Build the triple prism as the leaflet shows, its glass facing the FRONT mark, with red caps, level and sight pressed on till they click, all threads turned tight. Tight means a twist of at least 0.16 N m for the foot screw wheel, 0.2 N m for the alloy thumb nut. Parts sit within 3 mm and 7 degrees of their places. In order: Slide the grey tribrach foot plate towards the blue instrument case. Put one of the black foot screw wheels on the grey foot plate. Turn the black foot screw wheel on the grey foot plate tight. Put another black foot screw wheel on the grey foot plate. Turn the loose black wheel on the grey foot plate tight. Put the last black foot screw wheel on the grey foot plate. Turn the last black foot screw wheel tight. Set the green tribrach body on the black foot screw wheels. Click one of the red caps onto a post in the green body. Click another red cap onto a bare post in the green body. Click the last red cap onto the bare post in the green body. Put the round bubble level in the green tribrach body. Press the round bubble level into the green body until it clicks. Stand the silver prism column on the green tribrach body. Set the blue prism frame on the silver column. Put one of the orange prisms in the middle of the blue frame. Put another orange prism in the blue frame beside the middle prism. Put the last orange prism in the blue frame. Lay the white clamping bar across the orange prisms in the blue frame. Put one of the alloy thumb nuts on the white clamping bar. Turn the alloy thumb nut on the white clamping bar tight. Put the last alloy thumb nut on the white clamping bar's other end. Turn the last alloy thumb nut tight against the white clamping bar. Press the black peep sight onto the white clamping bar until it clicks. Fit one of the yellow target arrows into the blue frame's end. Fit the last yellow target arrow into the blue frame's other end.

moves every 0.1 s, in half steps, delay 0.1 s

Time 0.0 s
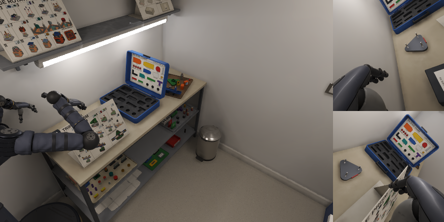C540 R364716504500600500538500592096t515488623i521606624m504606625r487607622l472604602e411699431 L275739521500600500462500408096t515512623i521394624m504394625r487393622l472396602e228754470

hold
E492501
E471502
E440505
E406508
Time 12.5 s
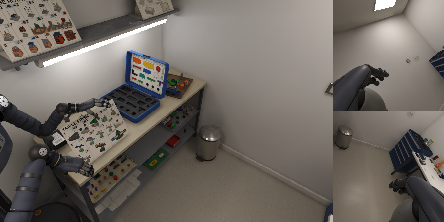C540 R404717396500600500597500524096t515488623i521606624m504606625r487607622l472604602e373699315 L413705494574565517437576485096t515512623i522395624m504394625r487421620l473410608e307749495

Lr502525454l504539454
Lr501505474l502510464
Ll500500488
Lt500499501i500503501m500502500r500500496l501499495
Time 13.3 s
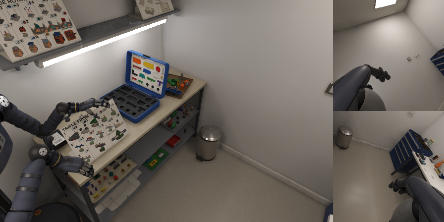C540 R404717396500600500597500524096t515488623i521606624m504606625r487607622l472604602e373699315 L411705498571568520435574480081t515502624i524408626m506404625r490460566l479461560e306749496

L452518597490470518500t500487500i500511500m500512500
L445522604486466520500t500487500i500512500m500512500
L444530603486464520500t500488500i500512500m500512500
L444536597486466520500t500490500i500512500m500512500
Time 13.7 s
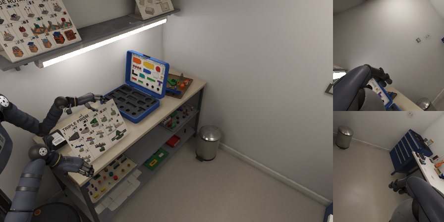C540 R404717396500600500597500524096t515488623i521606624m504606625r487607622l472604602e373699315 L400710519556578528433562459051t515487624i524421625m506418625r490460566l479461560e304749499

L451536581486470517500t500491500i500511500m500512500
L461530563490476513500t500491500i500505500m500510500
L468528548491482511500t500496500i500504500m500505500e486500511
L474528539493486510500t500497500m500503500
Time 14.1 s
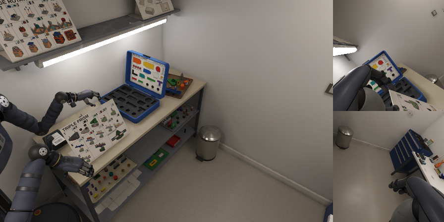C540 R404717396500600500597500524096t515488623i521606624m504606625r487607622l472604602e373699315 L390717534543586529437551442029t515477624i524433625m506431625r490460566l479461560e302749501

L474532539491486508500
L473534541491484508500t500493498i499504499m500505498r500500499l500500498
L470542543490484510500t500499500i500501500m500501500r501500500l501500500
L465552548489482511500t500494499i500503499m500503499r500500499l500500499
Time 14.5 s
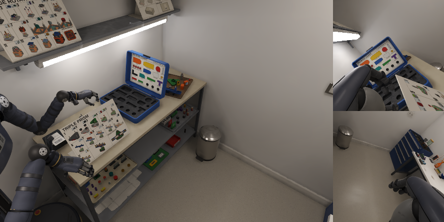C540 R404717396500600500597500524096t515488623i521606624m504606625r487607622l472604602e373699315 L383725544532590528441542431020t515471624i523436625m506436624r490460566l478461559e298749502

L460568556487482513500t500501501i500498500m500498501
L454582562486482514500r499500500l500500501
L451588567486482514500r500500501l500500501
L451592567484484515500
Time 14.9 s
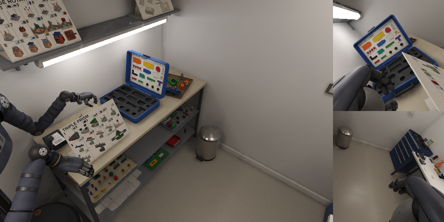C540 R404717396500600500597500524096t515488623i521606624m504606625r487607622l472604602e373699315 L374741556520596521447529420021t515471624i523435625m506435625r490460565l478461559e291750501

L454594567483486514500
L455596566484488513500
L458598560484490513500
L464596552483492514500
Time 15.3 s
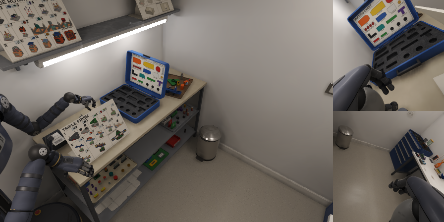C540 R404717396500600500597500524096t515488623i521606624m504606625r487607622l472604602e373699315 L363761570509599511453513413021t515471624i523435625m506435625r490460566l478461560e287750503

L477580536484492513500
L488558520489494508500
L496532507494496506500
hold
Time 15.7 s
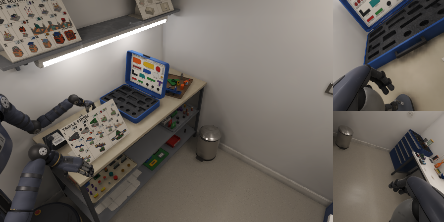C540 R404717396500600500597500524096t515488623i521606624m504606625r487607622l472604602e373699315 L359777576501600500457500410021t515471624i523435625m506435625r490460566l478461560e288749505

hold
hold
L496514501e490500501
L491528503500498500500t500498500i500503500m500502500
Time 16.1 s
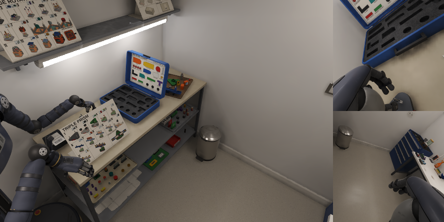C540 R404717396500600500597500524096t515488623i521606624m504606625r487607622l472604602e373699315 L359777576500600500458500409021t515471624i523435625m506435625r490460566l478461560e287749505

L491540503t500494499i500501500m500502499r500500499l501500499
L496542501t500498500i500502500m500502500r499500500l501500500
L500540500t500494499m500503499r500500499l501500499
L500534500t501490497i500505499m500505498r500500497l500500498
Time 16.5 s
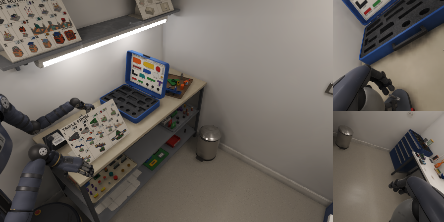C540 R404717396500600500597500524096t515488623i521606624m504606625r487607622l472604602e373699315 L357785577500600500458500409016t515468624i523436625m506437625r490460566l479461559e286750504

L500520500t500502500i500501500m500500501r500500501l500499500
Lm500498501r500500501l500500501
Lt499508502
Lt500499501i500502501m500504500
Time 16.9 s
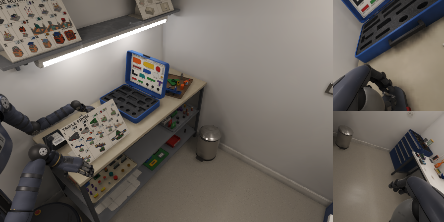C540 R404717396500600500597500524096t515488623i521606624m504606625r487607622l472604602e373699315 L357790577500600500458500409013t515466623i523438625m506438625r490460566l479461559e286750503

Lt500496500i500503500
Lt500494500i500504500m500505500
Lt500495500i500505500m500505500
Lt500496500i500504500m500505500
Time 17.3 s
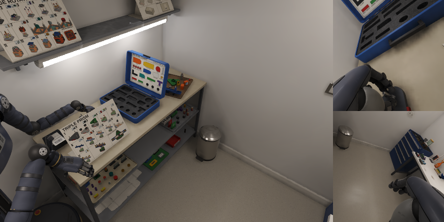C540 R404717396500600500597500524096t515488623i521606624m504606625r487607622l472604602e373699315 L357789577500600500458500409009t515465624i523441625m506442625r490460566l479461560e286750503

Lt500496500i500505500m500505500
Lt500496500i500505500m500505500
Lt499500500i500505500
Lt500493497i499503498m500503498r500500499l500500499
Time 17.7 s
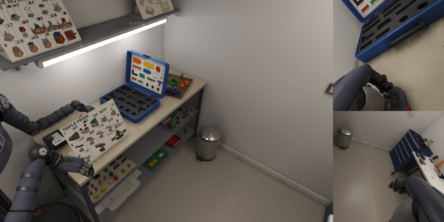C540 R404717396500600500597500524096t515488623i521606624m504606625r487607622l472604602e373699315 L357789577500600500458500409000t515461625i524446626m506448626r490460566l479461560e286750503

Lt501485494i498506497m500506496r500500497l501500497
Lt502479491i498508495m499508494
Lr500500497l501499497
Lt502481492i498509496r500500497l501500497
